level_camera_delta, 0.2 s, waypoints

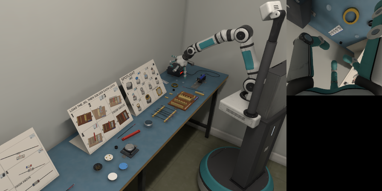R 281 938 1918, -44 82 37, -79 -15 -60, 48, tips 0 -32 133, 113 -37 129, 19 26 133, -19 25 132, -113 -37 129. Base. Camera 1105, 1 53 84, 100 -1 0

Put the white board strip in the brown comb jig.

R500500500500500500501t500499500i500500500m499500500r500500500l500500500 B526498499
